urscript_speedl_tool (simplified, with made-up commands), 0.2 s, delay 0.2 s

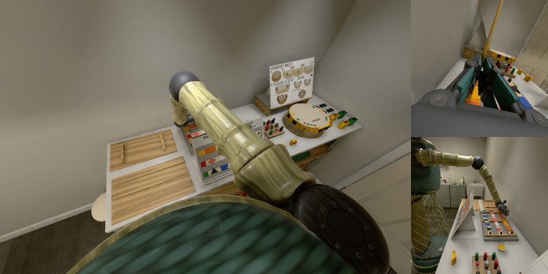R 42 690 821, 92 -6 38, 38 0 -93, 7. Base. Head -27 50. Camera 819, 0 76 65, 100 0 0

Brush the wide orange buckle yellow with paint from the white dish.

speedl(in_tool([-0.004, -0.047, -0.001, 0.00, 0.00, 0.00]), a=5)
rq_move(255)
set_base([0.000, 0.000, 0.00])
set_head([0.00, 0.00])
